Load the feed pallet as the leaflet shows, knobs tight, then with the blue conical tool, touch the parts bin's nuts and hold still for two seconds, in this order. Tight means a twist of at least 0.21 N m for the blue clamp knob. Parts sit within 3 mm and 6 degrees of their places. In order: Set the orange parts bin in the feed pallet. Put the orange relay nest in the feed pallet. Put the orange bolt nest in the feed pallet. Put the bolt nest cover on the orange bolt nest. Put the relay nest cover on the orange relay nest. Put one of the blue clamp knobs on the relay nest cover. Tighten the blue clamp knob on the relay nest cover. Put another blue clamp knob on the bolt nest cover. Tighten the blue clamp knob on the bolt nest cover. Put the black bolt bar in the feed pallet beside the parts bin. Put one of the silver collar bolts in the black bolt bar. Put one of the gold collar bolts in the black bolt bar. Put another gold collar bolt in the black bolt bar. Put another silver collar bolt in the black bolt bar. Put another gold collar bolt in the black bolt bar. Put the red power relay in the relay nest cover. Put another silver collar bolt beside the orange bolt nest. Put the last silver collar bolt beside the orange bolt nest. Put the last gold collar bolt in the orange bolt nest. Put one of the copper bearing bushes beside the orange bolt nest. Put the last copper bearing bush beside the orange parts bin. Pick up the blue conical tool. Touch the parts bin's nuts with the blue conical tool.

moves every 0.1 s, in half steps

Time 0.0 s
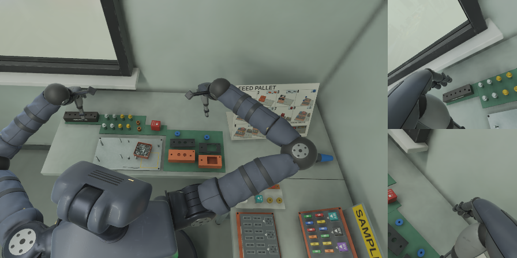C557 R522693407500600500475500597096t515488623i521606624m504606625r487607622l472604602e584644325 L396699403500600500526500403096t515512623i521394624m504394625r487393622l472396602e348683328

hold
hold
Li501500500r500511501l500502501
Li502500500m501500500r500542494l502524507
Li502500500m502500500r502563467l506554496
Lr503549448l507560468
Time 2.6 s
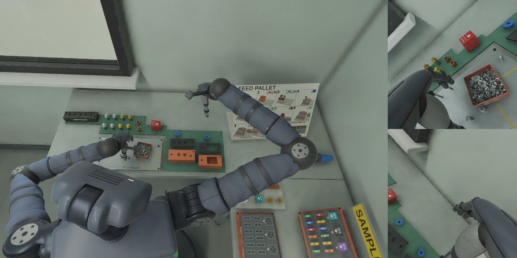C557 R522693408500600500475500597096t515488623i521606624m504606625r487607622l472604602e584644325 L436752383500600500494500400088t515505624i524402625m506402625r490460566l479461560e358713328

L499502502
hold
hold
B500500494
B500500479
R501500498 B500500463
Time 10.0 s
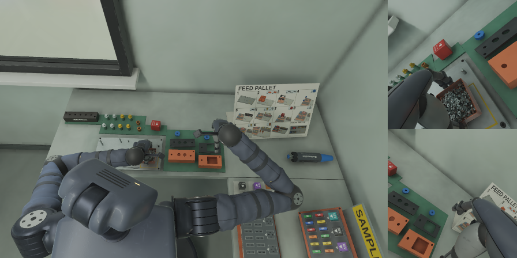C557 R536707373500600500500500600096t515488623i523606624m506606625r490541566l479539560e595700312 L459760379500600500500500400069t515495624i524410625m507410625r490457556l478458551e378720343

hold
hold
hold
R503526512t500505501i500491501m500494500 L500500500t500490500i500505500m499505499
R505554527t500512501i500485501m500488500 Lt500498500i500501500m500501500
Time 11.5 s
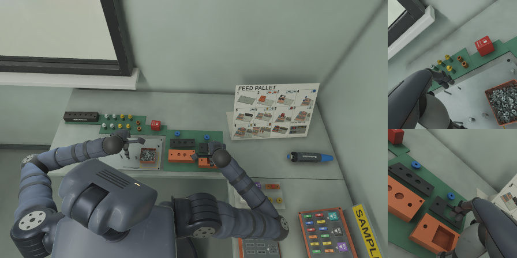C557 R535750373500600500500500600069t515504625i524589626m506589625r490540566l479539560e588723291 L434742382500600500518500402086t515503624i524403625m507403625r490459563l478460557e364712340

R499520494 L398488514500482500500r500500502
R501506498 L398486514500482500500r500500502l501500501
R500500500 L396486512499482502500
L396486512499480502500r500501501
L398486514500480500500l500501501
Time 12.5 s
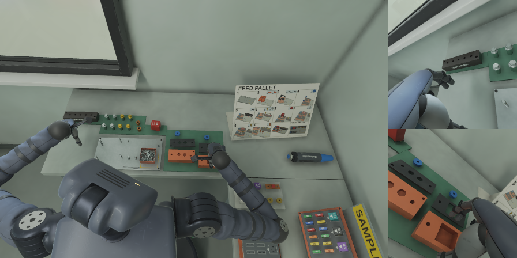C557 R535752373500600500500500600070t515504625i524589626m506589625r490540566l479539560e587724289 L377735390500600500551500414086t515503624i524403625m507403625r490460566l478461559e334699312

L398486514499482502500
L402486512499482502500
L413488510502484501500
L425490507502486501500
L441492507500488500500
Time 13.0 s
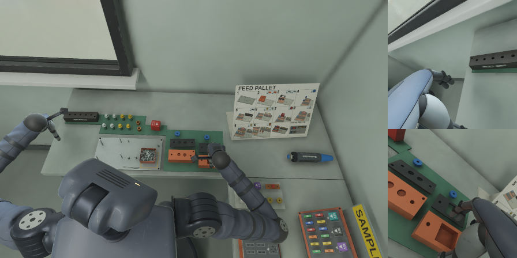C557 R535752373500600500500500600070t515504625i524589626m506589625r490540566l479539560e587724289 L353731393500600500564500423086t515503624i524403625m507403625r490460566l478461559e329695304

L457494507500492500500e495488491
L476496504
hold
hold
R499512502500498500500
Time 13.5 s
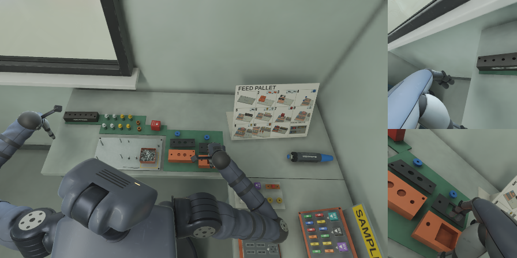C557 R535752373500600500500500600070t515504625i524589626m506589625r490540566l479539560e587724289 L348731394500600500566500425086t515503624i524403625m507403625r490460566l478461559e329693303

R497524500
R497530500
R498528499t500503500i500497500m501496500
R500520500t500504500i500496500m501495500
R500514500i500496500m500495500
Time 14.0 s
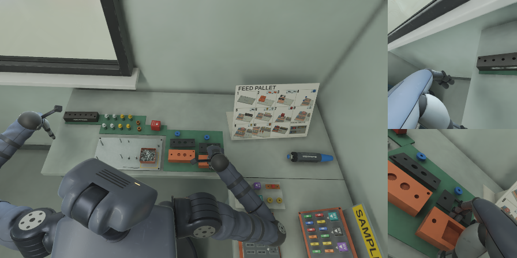C557 R535759373500600500499500600063t515507625i523586626m507585625r490540566l479539560e585727287 L348731394500600500566500425086t515503624i524403625m507403625r490460566l478461559e329693303

R500508500t500503500i500496500m500495500
R500504500t500503500i500496500m500495500
Rt500503500i500496500m500495500
Rt500504500i500495500m499500500
Rt500504500i500495500m500501500
Rt500499500i500499500
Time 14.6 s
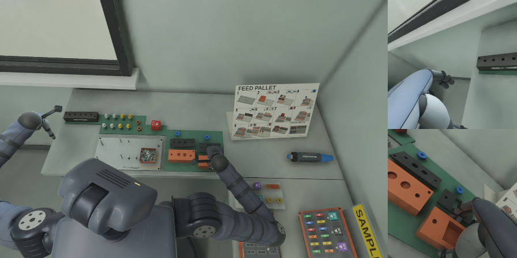C557 R535760373500600500499500600054t515511625i524579626m506581625r490540566l479539560e585727286 L348731394500600500566500424086t515503624i524403625m507403625r490460566l478461559e329693303

Rt500511499i500495499m500493499r500500499l500500499
Rt501523496i499489498m500488497r500500497l500500497
R501496498t502532493i499484497m500484496
R501476498r500500497l501500497
R497452500t503532493i498482497m499483496r500500497
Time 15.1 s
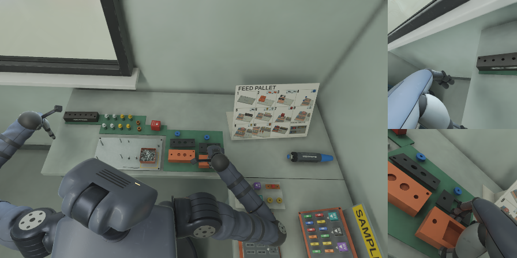C557 R535757373500600500499500600050t515513624i524578625m507579625r490540563l479539556e586726287 L348731394500600500566500424086t515503624i524403625m507403625r490460566l478461559e329693303

R489432504i498482497r500500497l501501498
R475424509r500500497l500500498
R449440516
R427464524t502533492i499483497r500501497l500500498
R412482530
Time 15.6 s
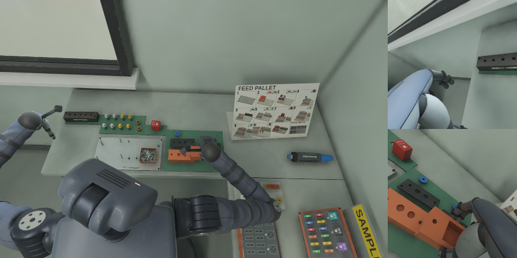C557 R522742377500600500500500600050t515513625i524578625m506578625r490541558l479539553e584725306 L348731394500600500566500425086t515503624i524403625m507403625r490460566l478461559e329693303

R404492531499500502500
R400496530r499501498l500501499
R398498529
R398498529
R399496528r500502499l500501499
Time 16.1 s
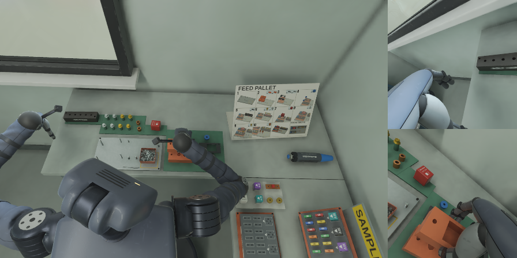C557 R495742386500600499500501600050t515513625i524578625m506578625r490542556l478541552e560737332 L348731394500600500566500425086t515503624i524403625m507403625r490460566l478461559e329693303

R401498526
R399498525
R399498522
R400498518
R398498514
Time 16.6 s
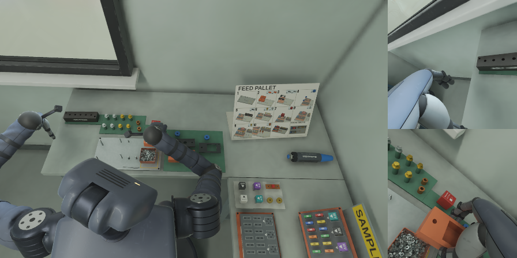C557 R466741392500600499500501600050t515513625i524578625m506578625r490543556l478541551e533738346 L348731394500600500566500425086t515503624i524403625m507403625r490460566l478461559e329693303

R396498512e424472542
R397498508e441450553
R398496506e442440551
R398496504e439436546
R396498500e433432539
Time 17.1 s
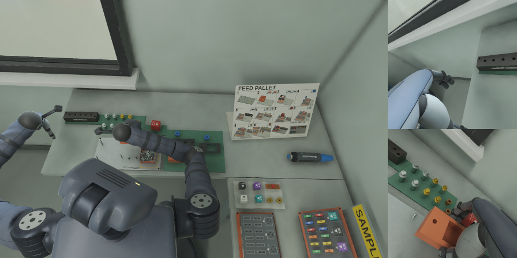C557 R438741394500600499500501600050t515513625i524578625m506578625r490543556l478541551e514725359 L348731394500600500566500425086t515503624i524403625m507403625r490460566l478461559e329694303

R398498496e430430531
R401496496e427430524
R411498496e432434515
R424498499e440440509
R444506499e455456503
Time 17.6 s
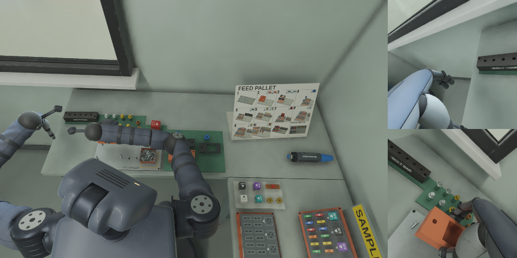C557 R413741394500600500500500600050t515513625i524578625m506578625r490543556l478541551e495706365 L348731394500600500566500425086t515503624i524403625m507403625r490460566l478461559e329694303

R466518498e474474500
R484516498e487486500
R496506499
hold
hold
R499498502
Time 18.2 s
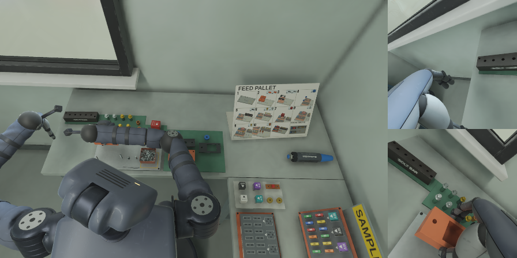C557 R410744394500600500500500600050t515513625i524578625m506578625r490543556l478541551e491703365 L348731394500600500566500424086t515503624i524403625m507403625r490460566l478461559e329694303

R499500504500498500500e499486504
R499502504e502480507
R500502503e501484506
R500506500498500499500e499492502
R500506500e499490502
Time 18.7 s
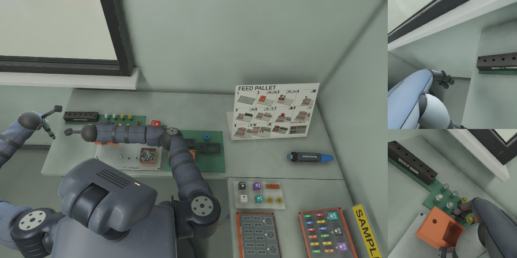C557 R410745395500600499499501600050t515513625i524578625m506578625r490543556l478541551e491699366 L348731394500600500566500425086t515503624i524403625m507403625r490460566l478461559e329694303

R501510498e502496501
R501512498e500504500
R501522498e500512497
R498532499e498514496
R497534500
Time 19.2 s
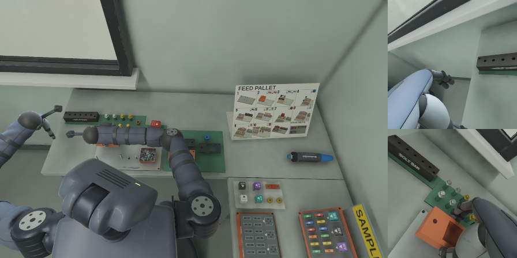C557 R410750395500600499499501600050t515513624i524578625m506578626r490543556l478541551e491701366 L348731394500600500566500425086t515503624i524403625m507403625r490460566l478461559e329694303

R500530500
R501530498 L501498498
R501528498
R500520500
R500512500
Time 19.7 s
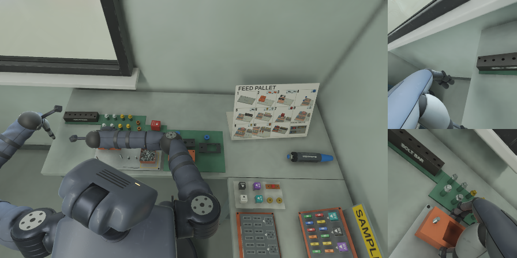C557 R410758395501600499499501600050t515513624i524578625m506578626r490543556l478541551e491705364 L348731394500600500566500425086t515503624i524403625m507403625r490460566l478461559e329694303

hold
R501500498
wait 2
Rt501517498i499491499m500491498
R500498500t500501500i500499500m500499500
Rt500499500i500501500m500501500
Rt500498500i500503500m500503500
Rt500497500i500504500m500504500
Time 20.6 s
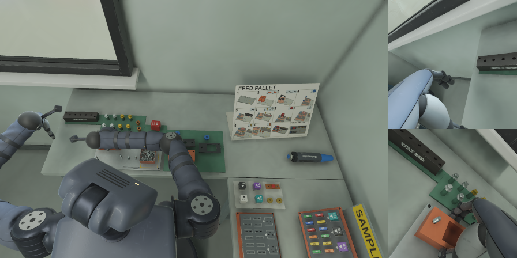C557 R410758395501600499499501600055t515510625i524580626m506580626r490543556l478541551e491705364 L348731394500600500566500425086t515503624i524403625m507403625r490460566l478461559e329694302

Rt500493500i500507500m500507500r500499502l500499501
Ri500507500m500507500r500498505l501497503
Rt500497500r500499504l501498505
Rr500498506
Rt500501500r500499505l500500502
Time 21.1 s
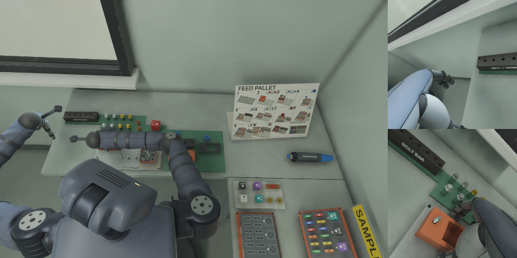C557 R410758395500600499499501600069t515504625i524588626m506588626r490541561l479539555e491705364 L348731394500600500566500425086t515503624i524403625m507403625r490460566l478461559e329694302

Rr500499504l500500502
hold
Rr500500501l501500502
Rr500500501
R500486500l500500502
R503462500
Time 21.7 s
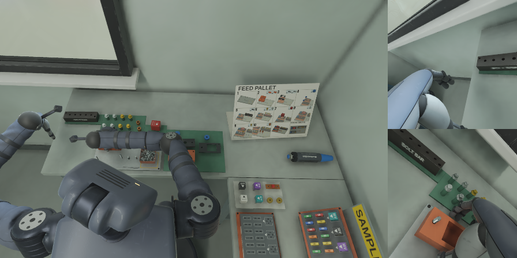C557 R410757395501600499499501600068t515505625i524588626m506588626r490540566l479539559e491704364 L348731394500600500566500425086t515503624i524403625m507403625r490460566l478461559e329694303

R513442503
R532432505e532464520
R555434511e556448529
R577448515e576450529
R589460519e587468522
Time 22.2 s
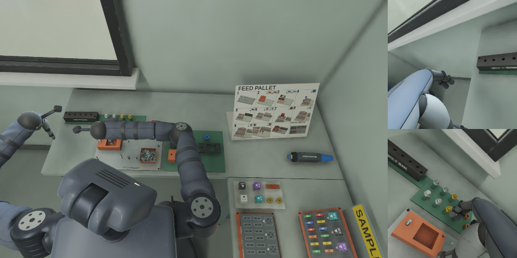C557 R421741397500600499499501600068t515505625i524588626m506588626r490540566l478539559e503694370 L348731394500600500566500424086t515503624i524403625m507403625r490460566l478461559e329694302

R592462519e590478515
R593462517e592478509 L520502498500502500500t500495500i499506500m500505500
R593464517 L555504495500506500500
R592464519 L587508492500510500500t500495500i500506500m500505500
R594464520 L603510492500514500500t500499500i500501500m500501500
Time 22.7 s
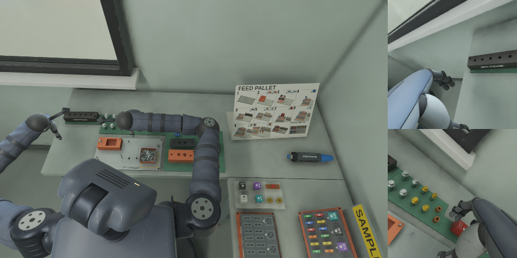C557 R447731401500600499499501600068t515505625i524588626m506588626r490540566l478539559e528689372 L359732392500600500562500422075t515498624i523409625m507408625r490460566l478461559e330696306

R592464519 L609510491500514500500t500494501i500504501m500503500r500500499l501500499
R590466518e586478481 L609510491500514500500t500498500i500501500r500500501l501500500e527518549
R592464519e583476476 L609510491500514500500t500496500i500503500r500500499e532514556
R592462519e578480472 L609510491500516500500t500491500i500505500m500504500r500500497l500500498
R590464518e580484466 L609512491500516500500t500501500i500499500m500501500r500499500l500500501
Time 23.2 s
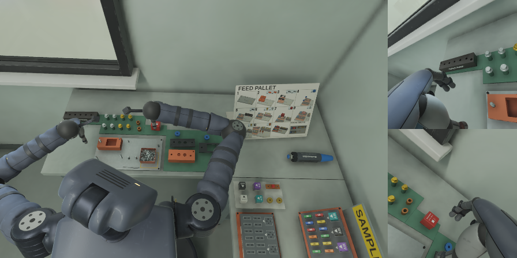C557 R472721406500600499499501600068t515505625i524588626m506588626r490540566l478539559e551684366 L389735390500600500550500414065t515492625i524413626m506411625r490460565l479461559e338701319

R588464518e571484464 L610510493500514500500m500499500r500500501l500500501
R582468516e564486464 L611510491500514500500r500500502
R571472513 L610510490498514499500m500499500
R560476511 L607510490498514499500
R545482510 L606512492500516500500
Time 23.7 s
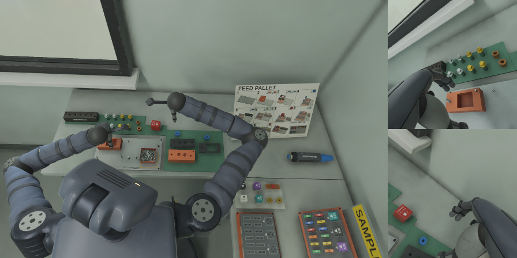C557 R493712410500600499499501600068t515505625i524588626m506588626r490540566l478539559e568680356 L420738387500600500538500408070t515495625i524411625m507411625r490460566l479461559e355708336

R528490507 L609512491500516500500
R513494503 L609510491500514500500e580510547
L609510491500514500500e583506543
L609510491500514500500e586508537
L610510490500514500500e583492537
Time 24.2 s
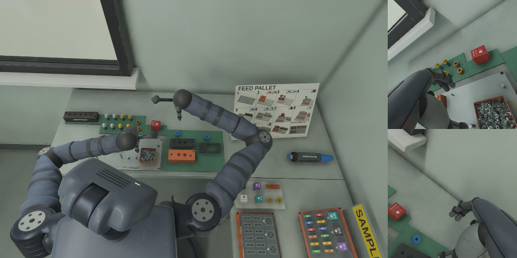C557 R497711411500600499499501600068t515505625i524588626m506588626r490540566l478539559e570680354 L450741385499600500525500403070t515495625i524411625m507411625r490460566l479461559e379711348

L610510490501516498500e579464539
L609510491501516498500e580460535
L606510492498514499500e585476524
L607510490498514499500e589490514
L607510490501514498500e588478511
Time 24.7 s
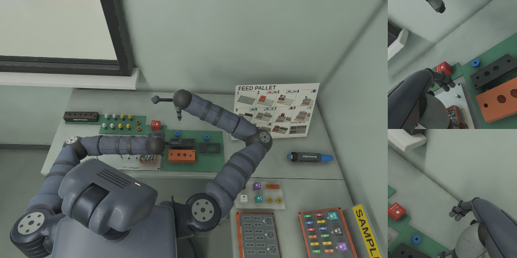C557 R497711411500600499499501600068t515505625i524588626m506588626r490540566l478539559e570680354 L480744382499600499511499401070t515495625i524411625m507411625r490460566l479461559e403704356

L599512491501514498500e582476506
L582518493501512498500
L558528495501510498500
L532536498501506498500
L513530500500504500500e510526490
